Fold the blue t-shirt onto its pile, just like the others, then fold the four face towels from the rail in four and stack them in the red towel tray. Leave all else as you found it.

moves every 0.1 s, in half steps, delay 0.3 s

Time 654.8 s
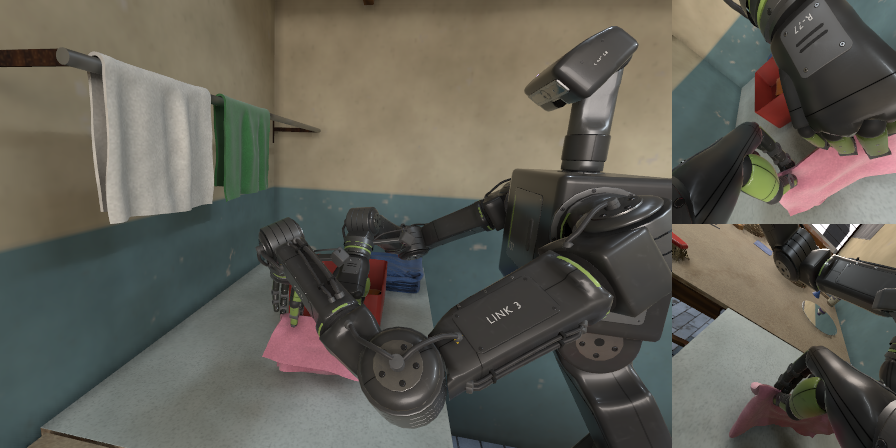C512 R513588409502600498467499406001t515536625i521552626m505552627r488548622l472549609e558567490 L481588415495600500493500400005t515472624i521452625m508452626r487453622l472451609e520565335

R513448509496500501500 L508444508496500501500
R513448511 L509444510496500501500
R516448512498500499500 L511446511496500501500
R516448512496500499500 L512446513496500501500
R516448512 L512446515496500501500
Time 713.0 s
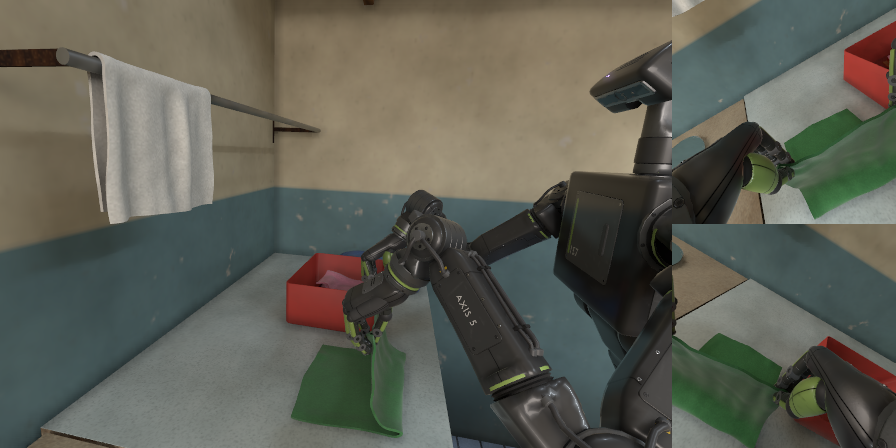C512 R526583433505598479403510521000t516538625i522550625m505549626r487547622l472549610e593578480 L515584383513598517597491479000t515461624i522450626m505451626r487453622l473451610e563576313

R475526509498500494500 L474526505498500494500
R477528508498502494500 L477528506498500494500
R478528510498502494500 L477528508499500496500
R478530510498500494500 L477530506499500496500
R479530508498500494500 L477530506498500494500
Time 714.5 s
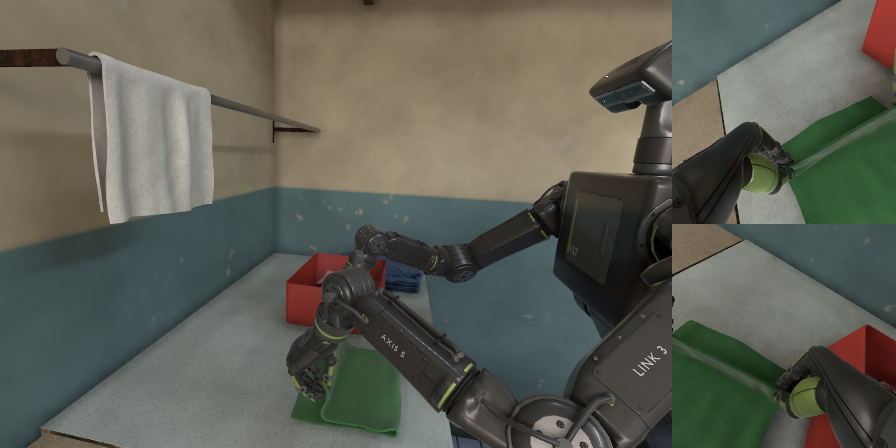C512 R507610438522594475406527521000t516538625i522550625m505549626r487547622l472549610e589577473 L496610387531594513594472478000t515461624i522449626m505451626r487453622l473451610e559578325

R494522502 L494522502
R499514502499500498500 L499514502499500498500
R501506502 L501506502
hold
hold
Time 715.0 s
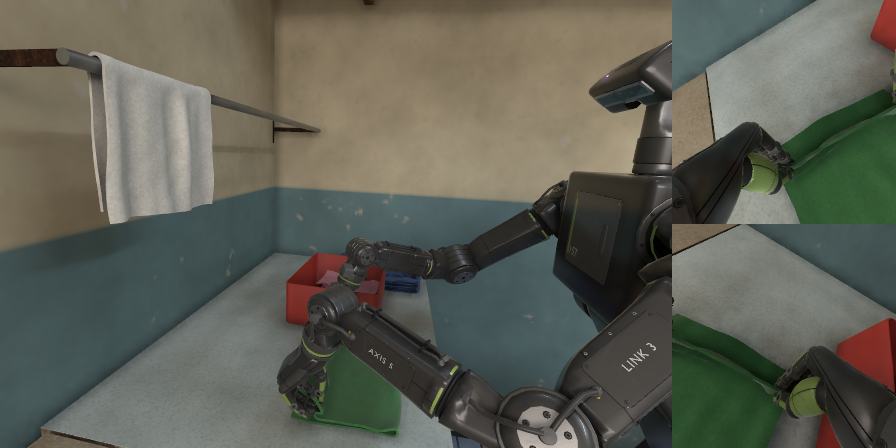C512 R505618438525593475407531521000t516538625i522550625m505549626r487547622l472549610e587577471 L493618388534593512593469478000t515461624i522449626m505452626r487453622l473451610e558578329

hold
Rt503532484i497482491m500491494r500503500l499502500 Lt504469484i497518491m500509494r500498500l499497500
Rt501512494i499501499m499505499r500508500l498510501 Lt502488494i499502498m499494499r500492500l496489501
Rt499489499i499517500m500517500r498526502l499522501 Lt500512500i499484500m499478502r498474502l498480501
Rt499479501i500522500m501527502r499527502l501523500 Lt500521501i499479500m501477500r499475500l500480500
Rt500476501i499520499m501521499r501518499l501513499 Lt501525501i499479499m501482499r501483499l502486499
Rt500487501m500510499l502507499 Lt500513500i500489499m501492498l501492499
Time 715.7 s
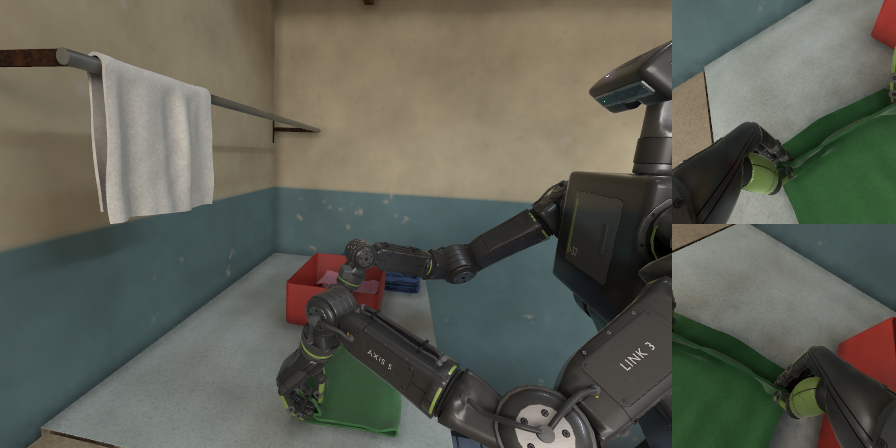C512 R504618438525593475407531521001t515539623i521556626m504555625r487557622l470560611e587577471 L493618388534593512593469478001t515460623i522444626m503444626r487443622l470440611e558578329

Rt500497500i500503500l501504499 Lt500504500l501494499
Lt500499500m500499500r500499500
Ri500499500m500499500 Li500501500
hold
hold
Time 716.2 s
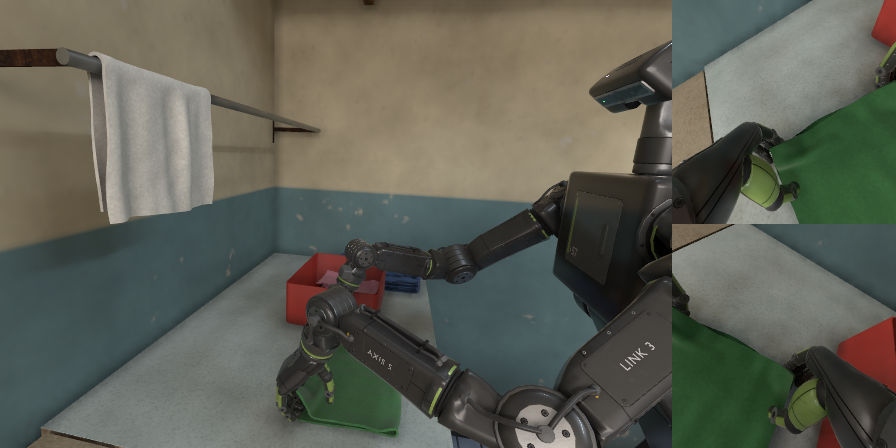C512 R504618438525593475407531521041t515519625i521575625m504575625r488575621l473576609e587577471 L493618388534593512593469479041t515482624i521425625m504426625r488426622l472424609e558578329

hold
R500498500 L500498500
R496498501 L496498501
R490496503 L491496505
R485496504 L485496504499500502500
R481496505 L481496505
R479496506 L479494506
R479492506501500502500 L477492506501500502500
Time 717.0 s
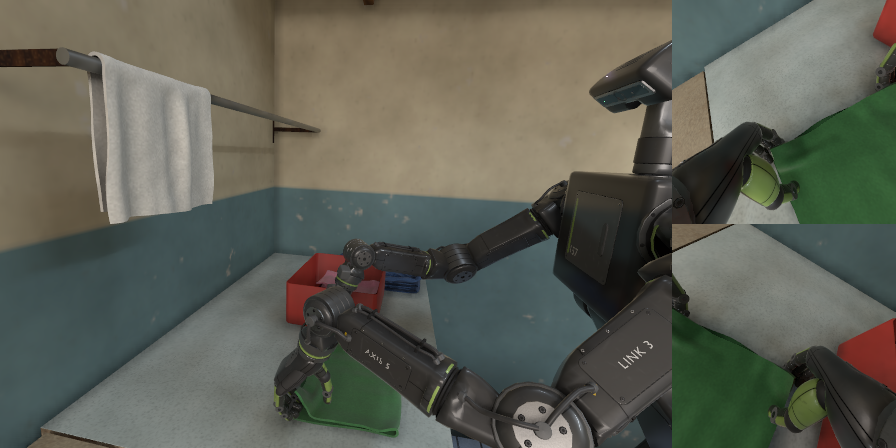C512 R502618439525593475407531521040t515519625i521574625m504574625r488575621l473577609e585575469 L491618388534593512593469479040t515481624i521426625m504425625r488425622l472423609e557577331

R479490506503500503500 L479490506
R479486506 L481486505499500504500
R483484505502500506500 L483482507500500506500
R486478504500500508500 L485478504502500508500
R490474503502500508500 L490474503502500508500
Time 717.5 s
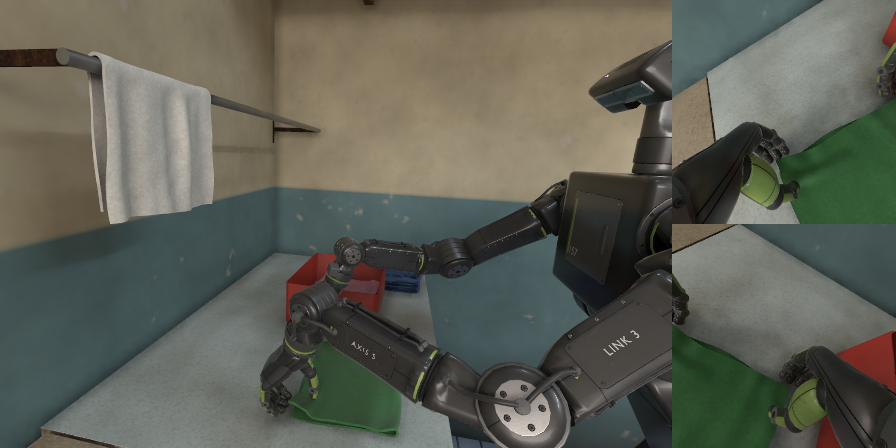C512 R496617440524594476407530521040t515519625i521574625m504574625r488575621l473577609e581569466 L484617389533594512593470479040t515481624i521426625m504425625r488425622l472423609e554573335

R495470503502502508500 L494472502502500508500
R500470500502500508500 L500470500502500508500
R502472499502500508500 L504470499502500508500
R504472499502500508500 L504472499502500508500
R506472498502500508500 L503472497502500508500
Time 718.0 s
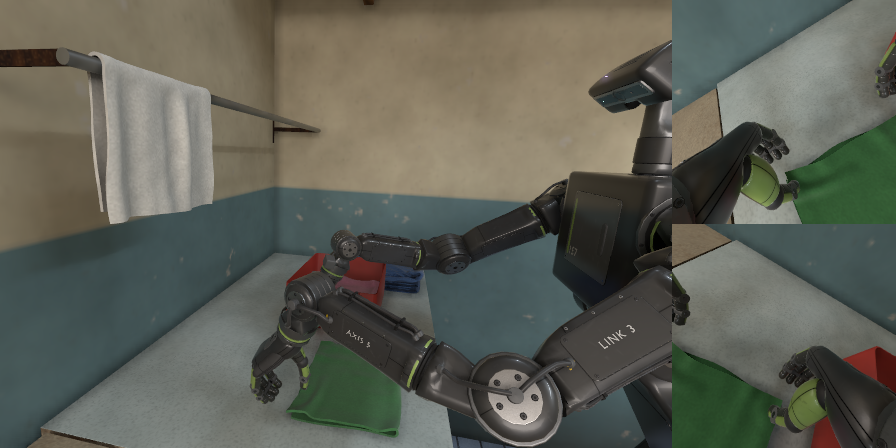C512 R492611441518596477405523522040t515519625i521574625m504574625r488575621l473577609e580568467 L480611390527595513595477478040t515481624i521426625m504425625r488425622l472423609e553572334

R508474498502500508500 L505474497502500508500
R506478498500500508500 L508478498502500508500
R506484498 L506482500
R504488499501500502500 L504488501501500502500
hold
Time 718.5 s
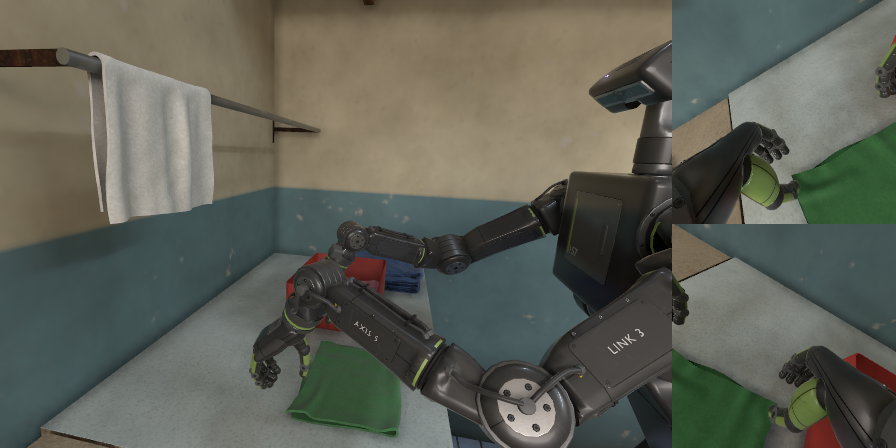C512 R492604440511597479404516522040t515519625i521574625m504574625r488575621l473577609e582570470 L481604390519597515596484478040t515481624i521426625m504425625r488425622l472423609e554573331

hold
L502496499
hold
hold
R510494497501494502500t500501500r500497500l500498500e501496510 L503494503499504502500t500501500i500499500m500499500r500499500l500499500
R515490496501490504500t500506499i500498500m500498500 L501492504499510504500
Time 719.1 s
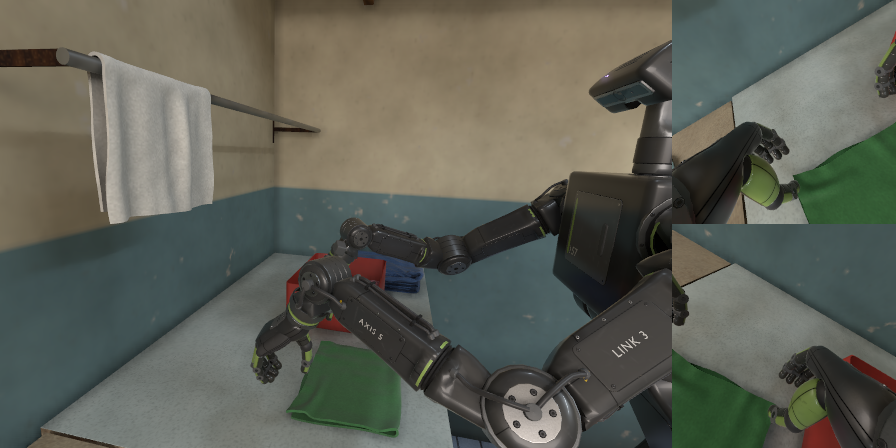C512 R492602440509597479404514522040t515519625i521574625m504574625r488575621l473577609e582570470 L481602389518597515596486478040t515481624i521426625m504425625r488425622l472423609e554573330

R521484494501484504500t500503500 L500488506499518504500
R526482489501478504500t500507499i500497500m500498500 L500486508499522504500
R529482486503474505500t500499500i500501500 L501486510499526504500
R533482483503472505500i501500500 L501488510497528505500
R533482483501472504500 L499486513497530505500
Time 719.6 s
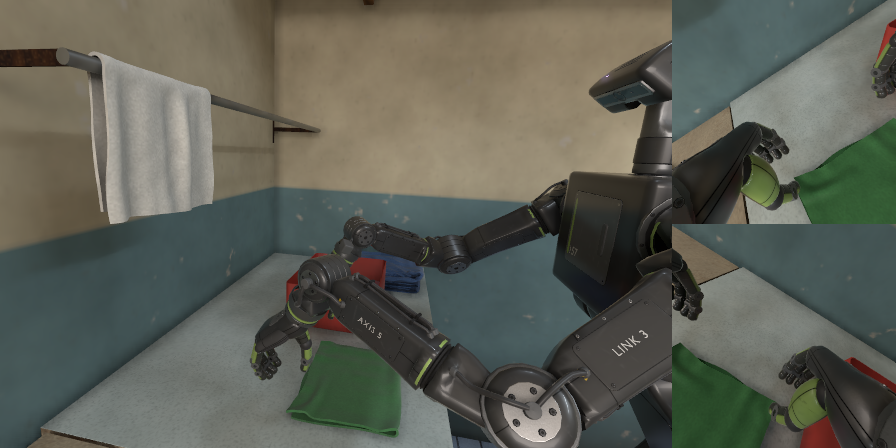C512 R495600438509598481402512513035t515523624i521572625m504573625r488572621l473575609e584571474 L480601390517598513594488469042t515481624i521425625m504425625r488424622l472422609e553571330

R533484483501472504500i500499500 L502488514499530504500
R532486481503470505500 L504490514500530506500
R532488481503470505500 L506492513500530506500
R532492479502472506500 L506492513498530507500
R532494479502472506500 L506494513498528507500
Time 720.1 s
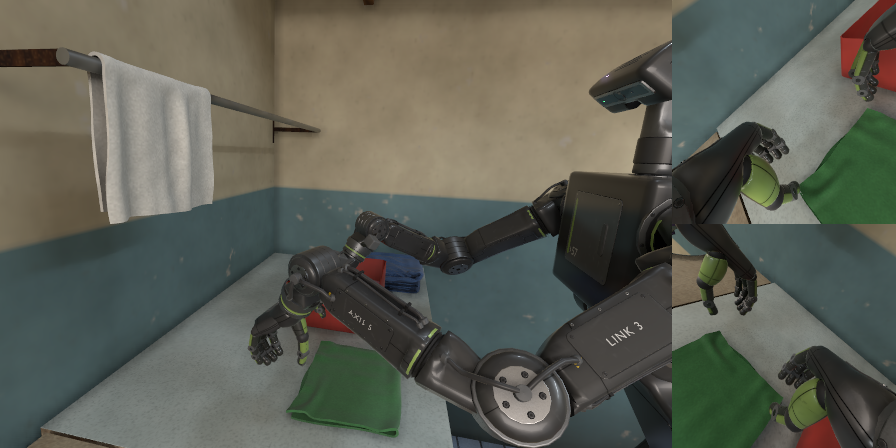C512 R504596434508599486401507487035t515522624i521572625m504572625r488572621l473575609e588573478 L480598393515599507583491444042t515481624i521425625m504425625r488424622l472422609e551568332

R532496479501470504500 L506496515499528504500
R531498477501470504500 L509498516501528504500
R531500475503470503500 L510500516502528506500
R530502473503470503500 L512500515502528506500
R530502473501470504500 L513502517502528506500
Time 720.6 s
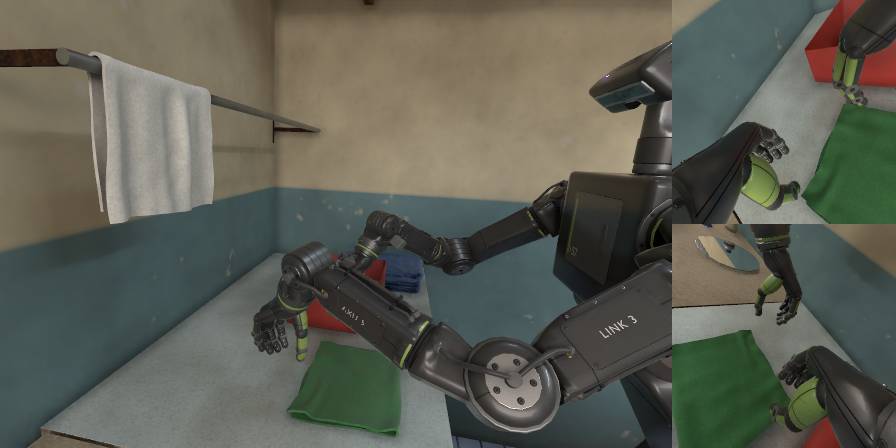C512 R512595428507599490408502460035t515522624i521572625m504572625r488572621l473575609e591575481 L481597397511599501564494424042t515481624i521425625m504425625r488424622l472422609e549566335

R532504471501470502500 L513504519502528506500
R530504471502472501500 L516504521502526506500
R529506469501470504500 L516504521502526506500
R529506469501470504500 L517506518502528506500
R529508469501470504500 L518508520502528506500
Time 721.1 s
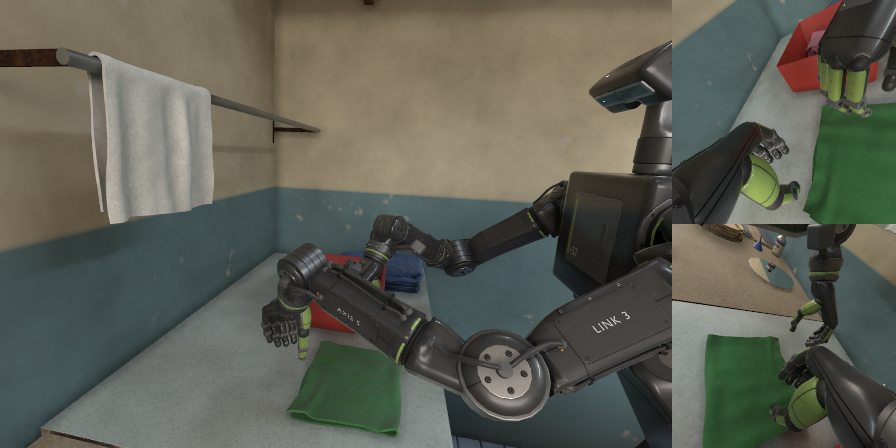C512 R519596421506600494423501436035t515522624i521572625m504572625r488572621l473575609e592576481 L483599402506600500542497409042t515481624i521425625m504425625r488424622l472422609e549566337

R527510468503470503500 L516510521500528506500
R525512469503470503500 L515510519499526504500
R523518469501470504500 L515516519501524504500
R523528471501472504500 L515524519501522502500
R520538474501474504500 L514530515500520500500
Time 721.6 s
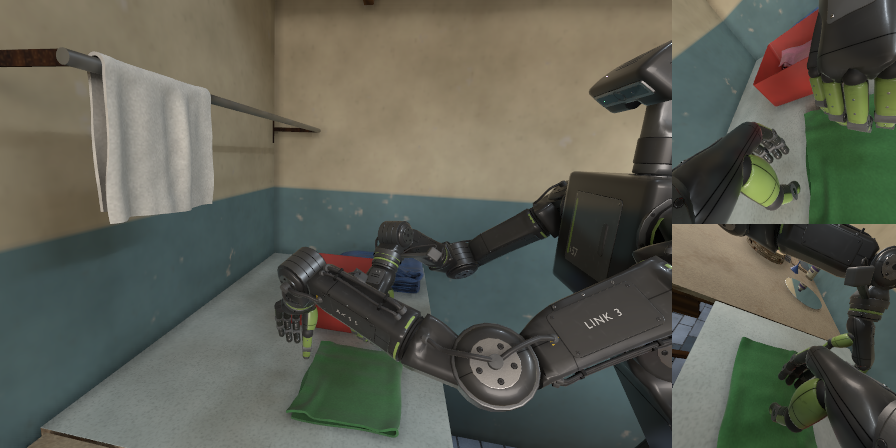C512 R526599413503600498444500417035t515522624i521572625m504572625r488572621l473575609e591577479 L487601407501600499517499401042t515481624i521425625m504425625r488424622l472422609e548565342

R516540475501476504500 L512532515500518500500
R513536480501482502500 L509528512500514500500
R511526487501486502500 L508520508500508500500
R507512494 L505510503501504502500
R503502497 L504502501
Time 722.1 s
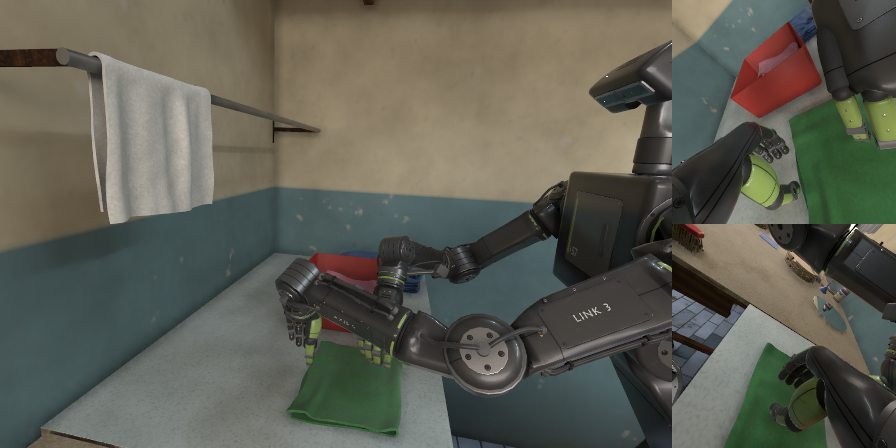C512 R531608405500600500467500406035t515522624i521572625m504572625r488572621l473575609e592580475 L490609411500600499498499400042t515481624i521425625m504424625r488424622l472422609e549566348

L504496501500500500500
hold
hold
R502502499 L502502499
R502508499 L502508499
R502514499 L502514499
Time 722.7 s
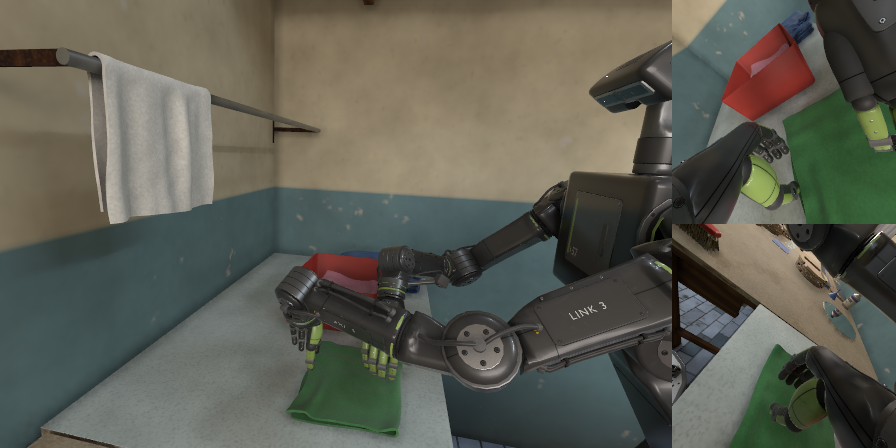C512 R532611404500600500471500404035t515522624i521572625m504572625r488572621l473575609e592580474 L490612412499600500495500400042t515481624i521425625m504424625r488424622l472422609e549566348

R502518499 L502518499
R504520499 L502520499
R503520497 L502518499501500498500
R501516498 L504514499
R502510499500500500500 L502508499
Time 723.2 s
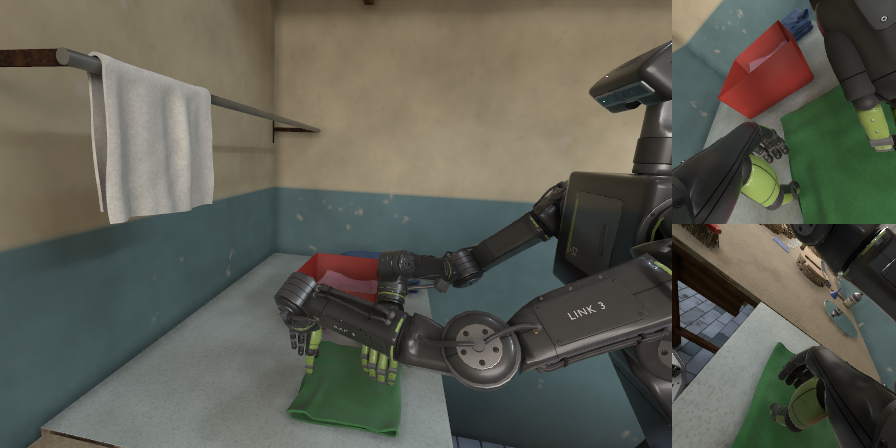C512 R532615404500600500471500404035t515522624i521572625m504572625r488572621l473575609e593582474 L490616412500600500495500400042t515481624i521425625m504424625r488424622l472422609e549567350

L504504501
R502500499
L504498499
hold
hold
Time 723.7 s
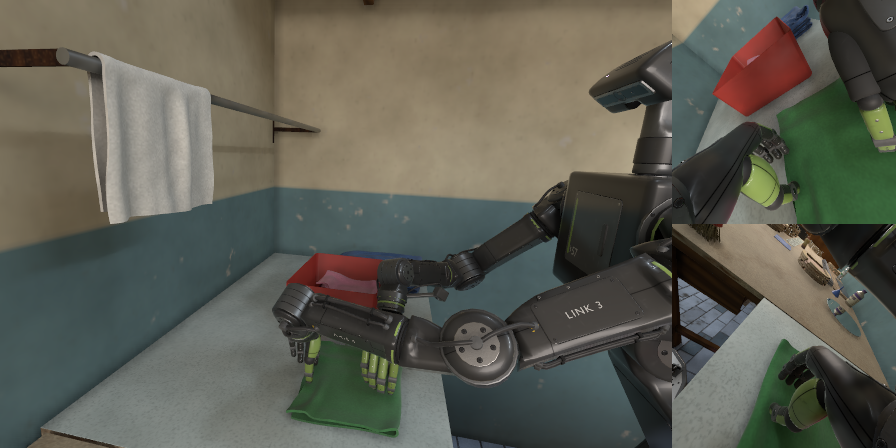C512 R532618403500600500471500404035t515522624i521572625m504572625r488572621l473575609e594583473 L490619412501600500495500400042t515481624i521425625m504424625r488424622l472422609e550567351

hold
R502498501 L502498501
R502502501 L502502501
R502504501 L504504501
R502504499 L504504499
R502504499 L504504499
R502504499 L504504499
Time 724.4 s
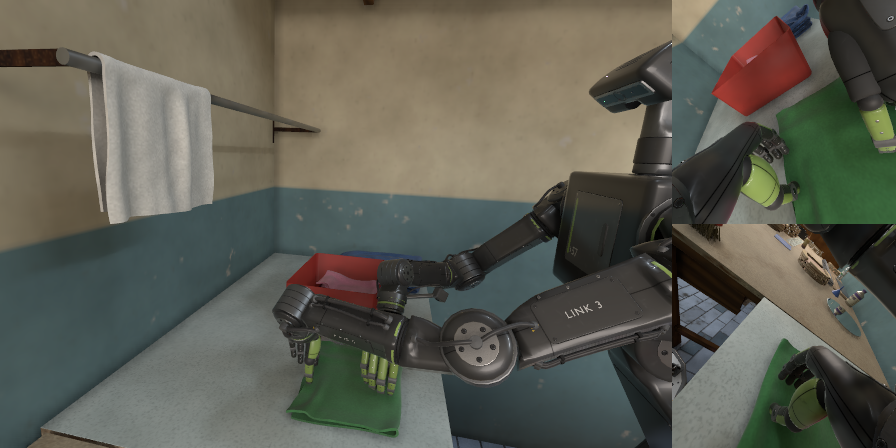C512 R532619403500600500471500404035t515522624i521572625m504572625r488572621l473575609e594583473 L490620412501600500495500400042t515481624i521425625m504424625r488424622l472422609e550567351

R502504501 L504506499
R502504501 L502506499
R502504499 L502506499
R502506499 L504506499t499500501i500499501
hold
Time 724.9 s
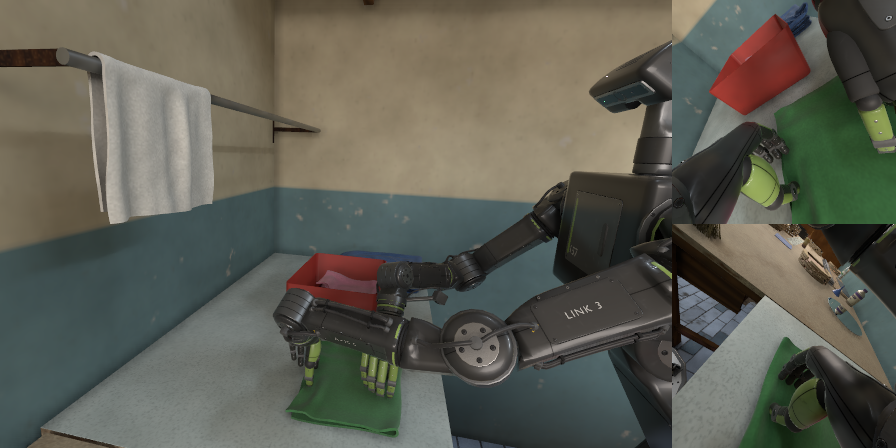C512 R532621403500600500471500404035t515522624i521572625m504572625r488572621l473575609e595583473 L490621412501600500495500400042t515482624i521425625m504425625r488424622l472422609e550567352

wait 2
Li499498500
Rt500500501
R502502501t500504500i500496500m500495500r500496500l500495500 Lt500494500i500505500m500505500r500505500l500506500
R502504501
Rt500505500i500496500m500495500r500496500l500495500 Li500505500m500505500r500505500l501506500
R502504501t500505500i500496500m500495500r500496500l500495500 Lt500493499i500506499m500505500r500505500l501505500
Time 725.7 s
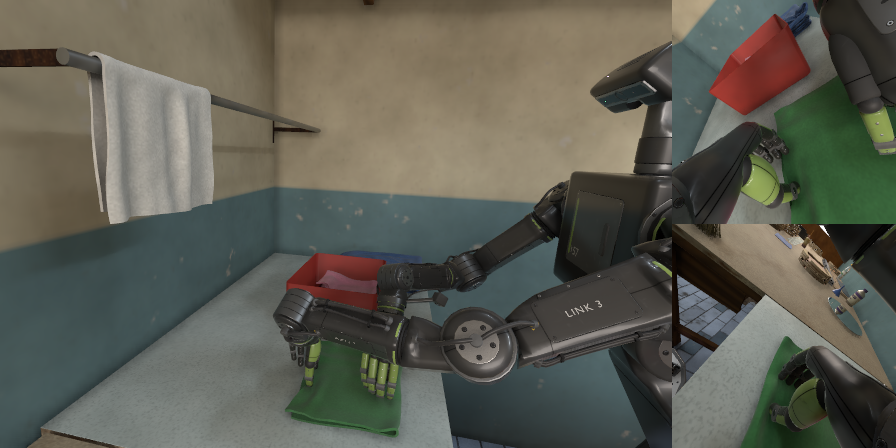C512 R532621403500600499471499404034t515522625i521571625m504571625r488571621l473574609e595583473 L490621412501600500495500400041t515481625i521426626m504425625r488425622l472423609e550566353

Rt500505500i500496500m500495500r500496500l500495500 Lt500493499i500506500m500505500r500505500l500505500
Rt500506500i500495500m500495500r500496500l500495500 Li500506500m500505500r500505500l500505500
R502506501t500506500i500495500m500495500r500496500l500495500 Lt500494500i500505500m500505500r500505500l500505500
Rt500506500i500495500m500494500r500496500l500495500 Li500507500m500505500r500505500l500505500
Rt500508500i500494500m500494500r500496500l500495500 Lt500494500i500507500m500505500r500505500l500505500
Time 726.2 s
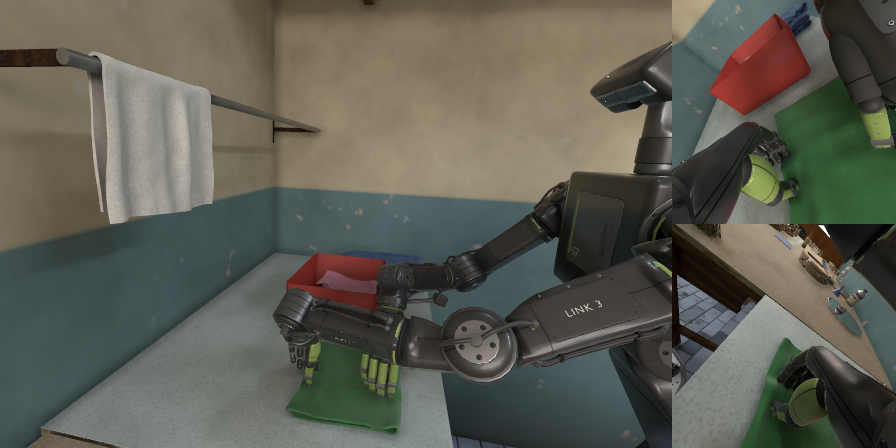C512 R532621403500600499471499404023t515527625i521565625m504564626r488565621l473565609e595583473 L490621412500600500495500400028t515476625i521432626m504433625r488434622l472433609e550566353

Rt500503499i500494500m500494500r500496500l500495500 Lt500492500i500507500m500505500r500505500l500505500
R503506503i500493499m500493499r500496500l500495500 Lt500492499i500508499m500505500r500505500l500505500
R503506503i500492499m500498499r500495500l500495500 Lt500496499i500508499m500506500r500505500l500505500
Rt501503499i500493499r500495500l500495500 Li500508499m500506500r500505500l500505500
Ri500494499r500495500l500495500 Li500502499m500506499r500505500l500505500
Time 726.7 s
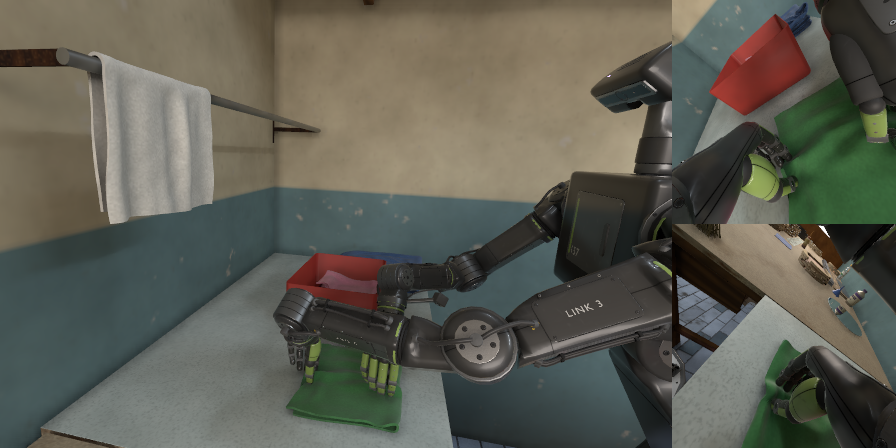C512 R532621403499600499471499404016t514528625i521559626m504558626r488559621l472557609e595583473 L490621412500600501495501400018t515473626i521440626m504440626r488442622l472441609e550566353

R503504503t502510498m500498499r500494500l500498500 Lm500506499r500505500l500505500
Rt503523493i499489496m500494498 Lm500506499r500505500l500505500
R503506503t505535486i498483492m501491496 L503506497m500506500r500505500
Rt506536483i498481491m501491496 Lt500495499m500504499r500502500
Ri500481491m501492497r500498499l500499500 Lt501482495i499508497m500504497l501500500
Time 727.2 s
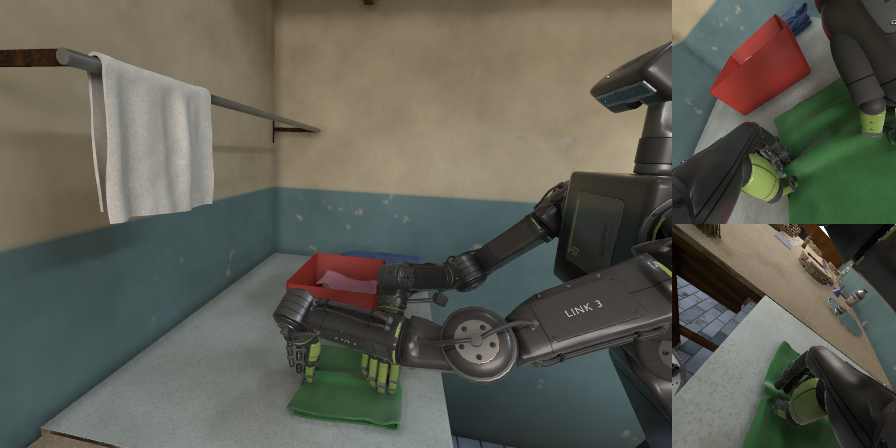C512 R532621403500600499471499404007t514532624i521553625m504555624r488552622l472552609e595583473 L490621413500600501495501400013t515473625i522443625m504447626r488450622l472449609e550566353

Rt507534484m500492497 Lt503468489i498515494m501507495
Ri499480491m500491497r500497500l500498500 Lt504460483i498520492m501510494
Rt506534484m500490496r500497500l500498500 L503506497t504464483
R503506503t506534483i499478490 Lm500512494r500501500l500501500
Rt507535483m501490495 L503506497t503465483i500518492m501513494
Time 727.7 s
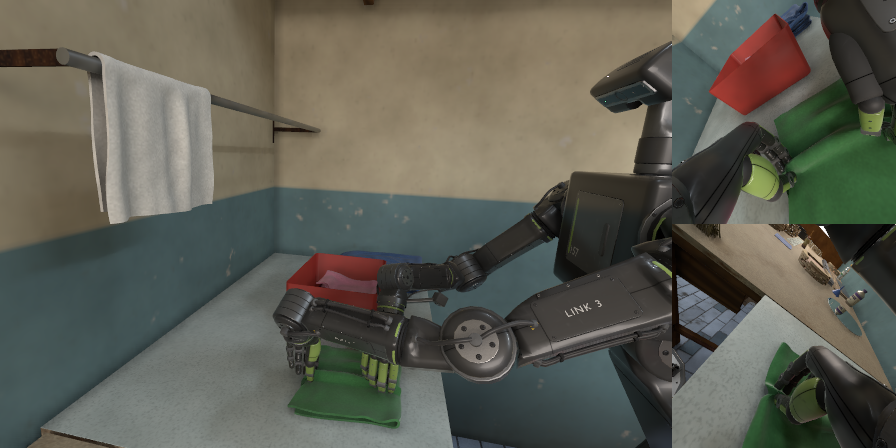C512 R532621403499600499471499404002t513536623i520553625m504554624r487550622l472551609e595583473 L490622412501600500495500400003t517466624i520446624m505449626r488452622l473450609e550566353

Ri499478490 Li500519492
Lt503464483m502513494
hold
Rm500489496 Li498519491
R505502503 L505502497t500464482
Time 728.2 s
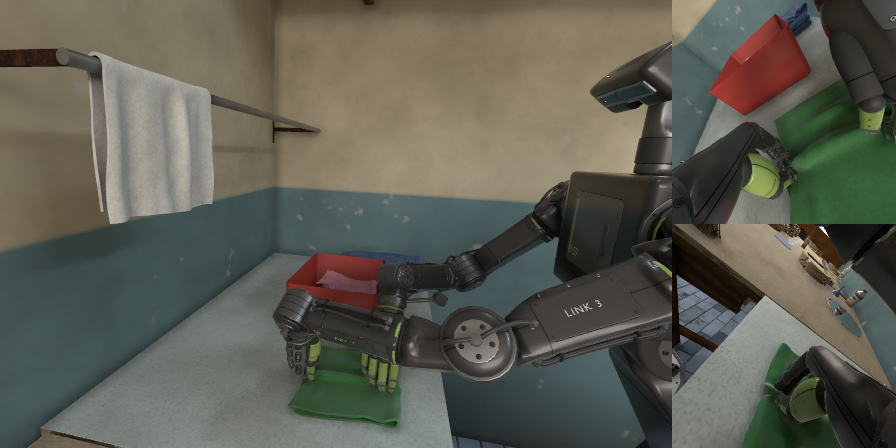C512 R531621403499600499471499404002t513536624i521552626m505553625r487549622l472549609e595583473 L489621413500600501495501400002t520466624i521447625m508449627r488453622l473451609e550566353

R505498503t506536482 L505498497
R503488503t506537482i497478490 L505488497
R502478501 L505478497
R502470499m501489494 L504470499
R502464499i497477489 L504464501
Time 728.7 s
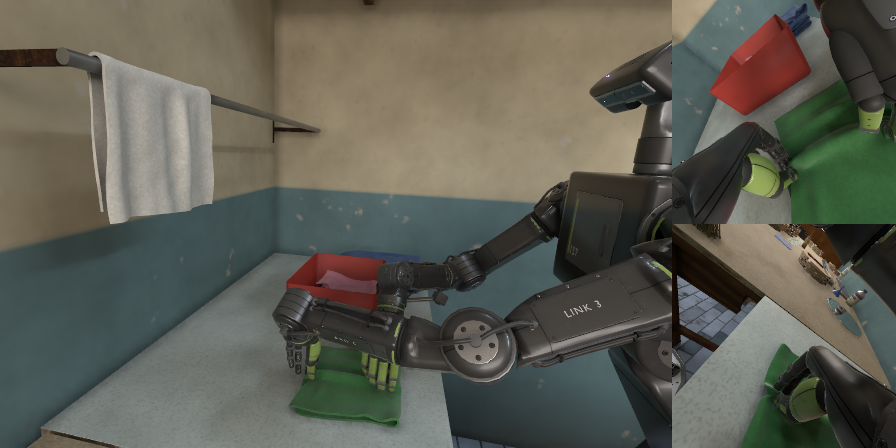C512 R532619403500600500471500404001t514536624i522552626m504552625r487548622l472549609e594583473 L490620412501600500495500400002t520465624i521447625m508449627r488453622l473451609e550567352

R502464499t506538481m501488494 L502464501
R502468499 L502468499
R502476499 L502474499
R502482499 L502480499
R504488499i498477489 L502486499
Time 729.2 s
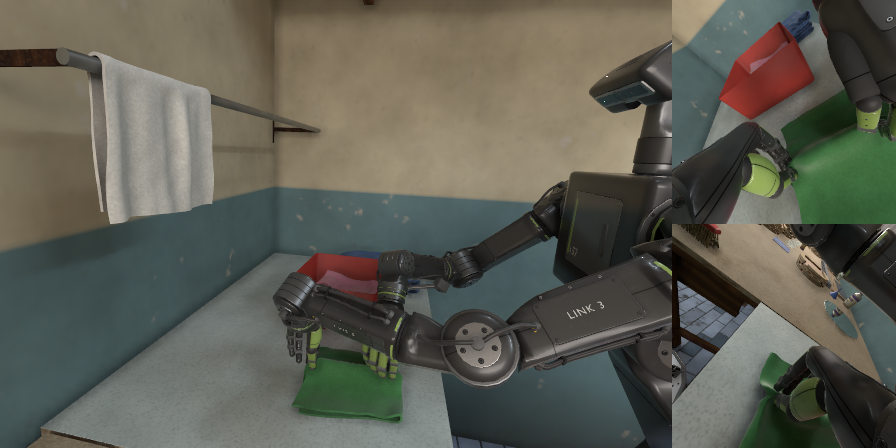C512 R532612403500600500471500404001t513536624i521551626m503552625r487548622l472549609e592581474 L490613412501600500495500400002t520465624i521447625m508449627r488453622l473451609e549566350

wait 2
R502498501
hold
R502496499 L504494501
R502486499 L504486501
R502476499499500498500 L504476499499498502500
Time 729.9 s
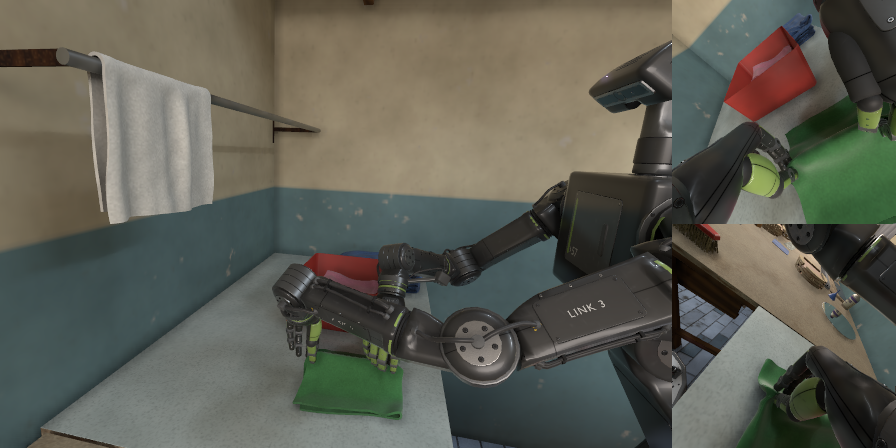C512 R532609403500600500471500404001t513536624i521551626m503552625r487548622l472549609e592580474 L490610412501600500495500400002t520465624i521447625m508449627r488453622l473451609e548565349

R502464501 L504462501499500504500
R502456501499502498500 L506454500499500504500
R505448503499502496500 L506448500502500506500
R507446502 L507444502501500504500
R505444503501500496500 L507444504499500504500
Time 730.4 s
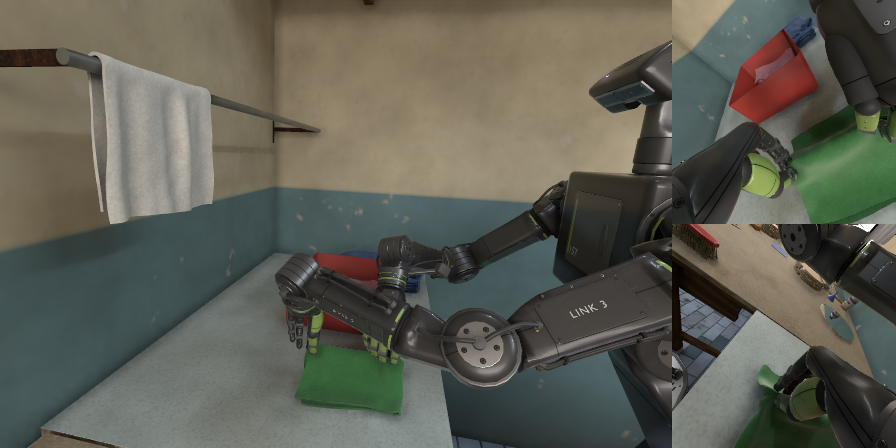C512 R532602403501600499470500404001t513536624i521551626m503552625r487548622l472549609e589577474 L490603412498600500495500400002t520465624i521447625m508449627r488453622l473451609e548564347

R505444503 L509444504499500504500
R505446503499500496500 L509444504499500504500
R507448504497500497500 L509444504499502504500
R510448508495502497500 L512446505497502505500
R511446510493502498500 L513446509495500505500
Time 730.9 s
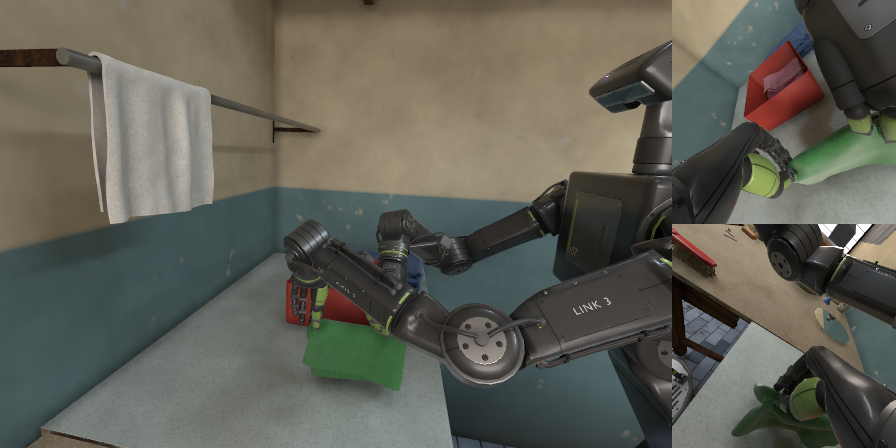C512 R533588404505600499470501405001t513536624i521551626m503552625r487548622l472549609e585571475 L491588413494600500495499400002t520465624i521447625m508449627r488453622l473451609e546561345

R514448513493502498500 L516448512493500506500
R514448515494500500500e496474524 L519448516493502504500
R517450518494500500500e497468534 L519450518495502503500
R520450520493502498500e500474529 L522450519495500505500t500463482
R522450519493502498500 L524450520495500505500
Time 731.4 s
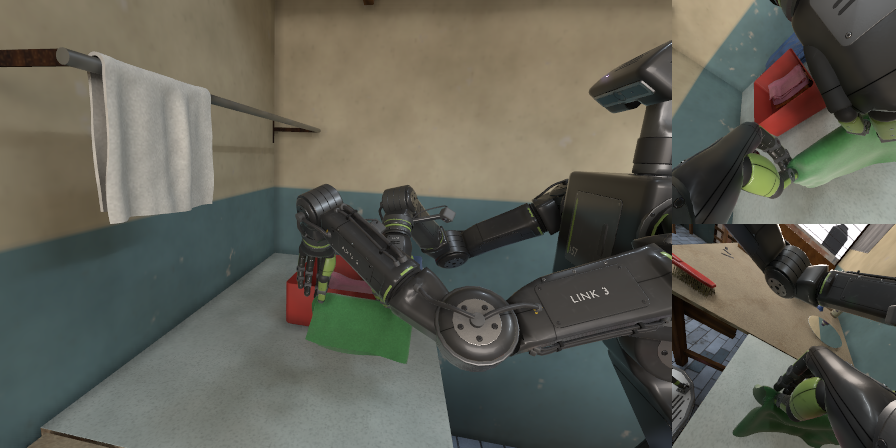C512 R535574406506600494469496405001t513536624i521551626m503552625r487548622l472549609e583566478 L494574416489599495494495400002t520465624i521447625m508449627r488453622l473451609e544555347

R524448520493502498500 L525448522495502503500e492464515
R527452524493500498500 L527452524493502504500i499519491m497514492e489454511
R525454524493500498500 L527454524493500506500e490456511
R525456522493502498500 L527456524495500505500i499520491e495466514
R522462521 L524462520497502503500e496468516
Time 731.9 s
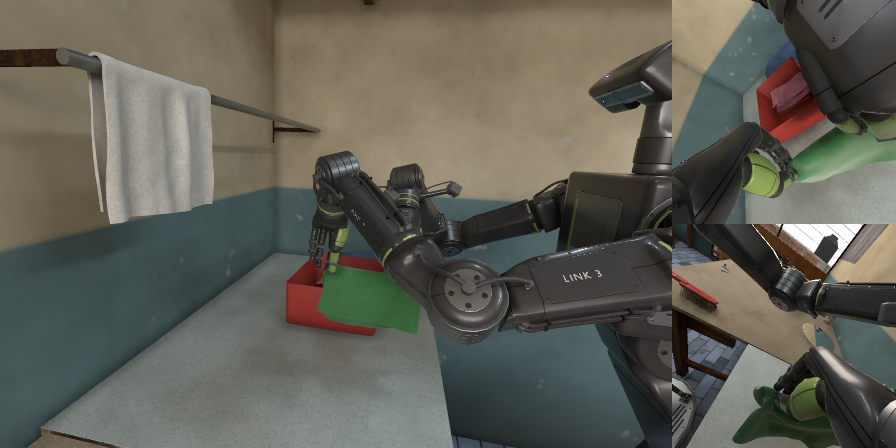C512 R542560413508599486468490406001t513536624i521551626m503552626r487548622l472549609e584561485 L501560422484598490493489401002t519465624i520447625m505450627r488453622l473451609e542547350

R519470516498500499500 L519472516t501463481e496472509
R513480511498500499500 L513480509498500501500i499521490m502511494e498478507
R507490504 L507490502e499488504
hold
hold
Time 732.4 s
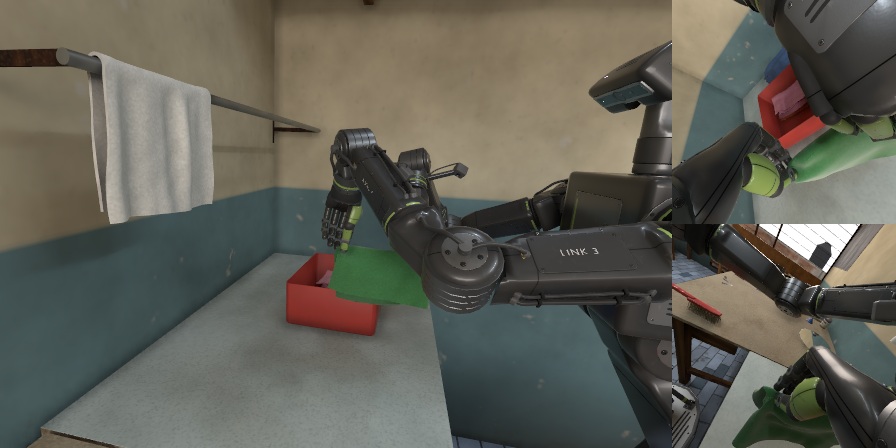C512 R546552417509598483467487407001t513536624i521551626m503552626r487548622l472549609e585559489 L505553426482597487493486401000t520465624i521447626m503453625r488453622l473451609e540539352

hold
hold
hold
R503498497
L501498498
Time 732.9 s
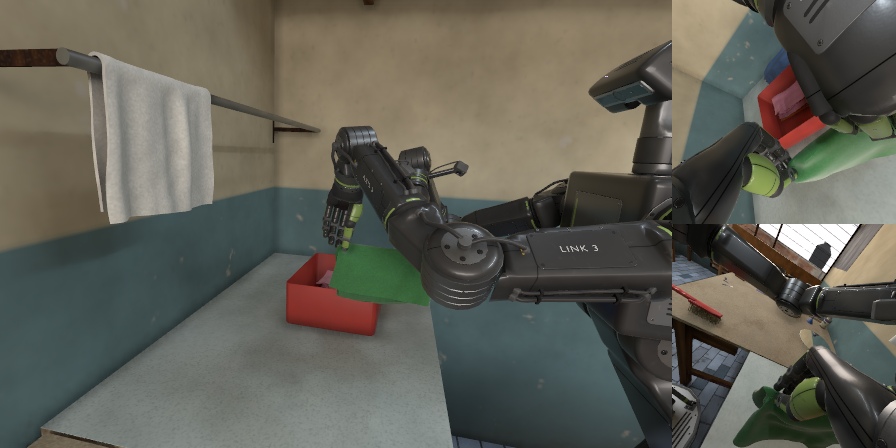C512 R546552417509598483467487407001t513536624i521551626m503552626r487548622l472549609e585558489 L505552427482598487493486401000t520465624i520447626m504453626r488453622l473451609e540538352

R501500498
hold
hold
hold
L504498499501500502500 B501499500
B504494499
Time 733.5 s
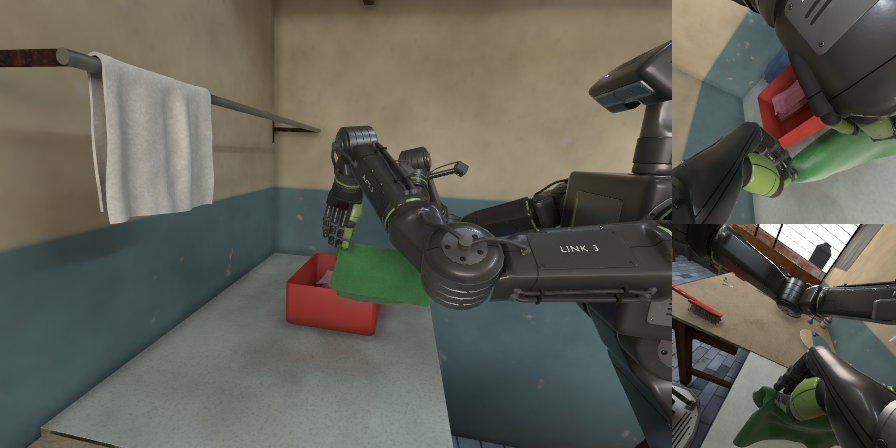C512 R546552417509598483467487407001t513536624i521551626m503552626r487548622l472549609e585558489 L505552426482598487493486401000t520465624i520447626m504453626r488453622l473451609e540538352

L502498499 B511485497
R502498506498500501500 B519474494
B526465492
B531458491
B535453490
B537450489
